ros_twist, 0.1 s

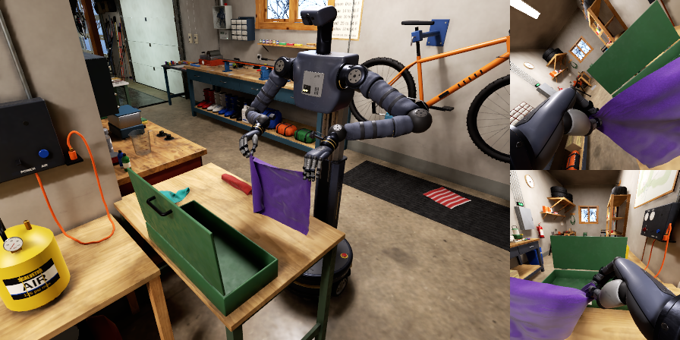R 522 -20 334, 42 58 -69, 91 -22 36, 0, tips 17 46 121, 19 60 126, 4 55 124, -13 51 122, -27 54 109. L 521 311 341, 43 9 -90, -90 2 -43, 0, tips 15 -42 124, 22 -53 126, 3 -48 125, -13 -47 122, -28 -49 110. Base. Camera 1371 953 926, -59 -66 -46, -74 68 -2

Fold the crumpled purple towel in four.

right_twist: {linear: {x: 0.017, y: 0.026, z: -0.079}, angular: {x: 0.14, y: 0.18, z: 0.09}}
right_gripper: {position: 0.000}
right_thumb: {thumb_x: 0.000, thumb_y: 0.000, thumb_z: 0.000}
right_index: {index_x: 0.000, index_y: 0.000, index_z: 0.000}
right_middle: {middle_x: 0.000, middle_y: 0.000, middle_z: 0.000}
right_ring: {ring_x: 0.000, ring_y: 0.000, ring_z: 0.000}
right_little: {little_x: 0.000, little_y: 0.000, little_z: 0.000}
left_twist: {linear: {x: 0.033, y: -0.053, z: 0.088}, angular: {x: 0.02, y: -0.13, z: -0.08}}
left_gripper: {position: 0.000}
left_thumb: {thumb_x: 0.000, thumb_y: 0.000, thumb_z: 0.000}
left_index: {index_x: 0.000, index_y: 0.000, index_z: 0.000}
left_middle: {middle_x: 0.000, middle_y: 0.000, middle_z: 0.000}
left_ring: {ring_x: 0.000, ring_y: 0.000, ring_z: 0.000}
left_little: {little_x: 0.000, little_y: 0.000, little_z: 0.000}
cmd_vel: {linear: {x: 0.000, y: 0.000}, angular: {z: 0.00}}
